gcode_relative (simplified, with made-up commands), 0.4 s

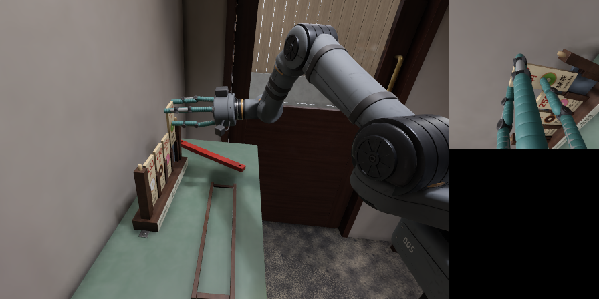R 653 -449 249, 99 -3 -13, -8 -91 -41, 65. Camera 446 254 515, 5 -88 -48, -100 -8 5

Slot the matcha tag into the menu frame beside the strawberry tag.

G91 G1 X-1.2 Y-4.2 Z-9.0 A2.5 B-0.1 C0.0 S55.3
